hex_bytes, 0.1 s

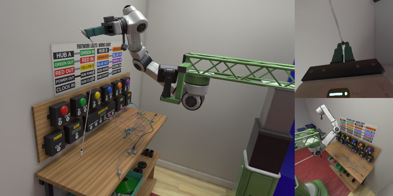R -231 32 816, -84 26 -49, 50 0 -86, 11. Base. Camera 753, 3 33 94, 100 -9 0

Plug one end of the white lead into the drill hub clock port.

800800800800800800FFC800800800
